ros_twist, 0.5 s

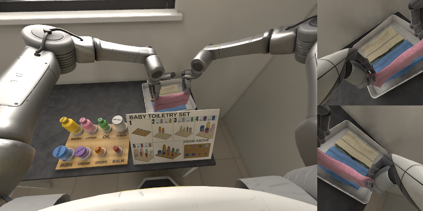R 633 -216 161, -33 -5 -94, 93 12 -33, 3, tips 18 44 133, 24 63 135, 7 63 134, -11 60 132. L 608 -29 161, -33 -4 -94, -94 -13 33, 2, tips 17 -44 133, 25 -61 135, 7 -63 135, -11 -56 132. Base. Head -4 52. Camera 133 -7 690, 61 -4 -79, -7 -100 0

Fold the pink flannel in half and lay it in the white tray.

right_twist: {linear: {x: -0.027, y: -0.007, z: -0.037}, angular: {x: 0.00, y: 0.08, z: 0.00}}
right_gripper: {position: 0.000}
right_thumb: {thumb_x: 0.000, thumb_y: 0.000, thumb_z: 0.000}
right_index: {index_x: 0.000, index_y: 0.000, index_z: 0.000}
right_middle: {middle_x: 0.000, middle_y: 0.000, middle_z: 0.000}
right_ring: {ring_x: 0.000, ring_y: 0.000, ring_z: 0.000}
left_twist: {linear: {x: -0.025, y: -0.007, z: -0.037}, angular: {x: -0.02, y: 0.08, z: 0.00}}
left_gripper: {position: 0.000}
left_thumb: {thumb_x: 0.000, thumb_y: 0.000, thumb_z: 0.000}
left_index: {index_x: 0.000, index_y: 0.000, index_z: 0.000}
left_middle: {middle_x: 0.000, middle_y: 0.000, middle_z: 0.000}
left_ring: {ring_x: 0.000, ring_y: 0.000, ring_z: 0.000}
cmd_vel: {linear: {x: 0.000, y: 0.000}, angular: {z: 0.000}}
head: {pan: 0.00, tilt: 0.00}
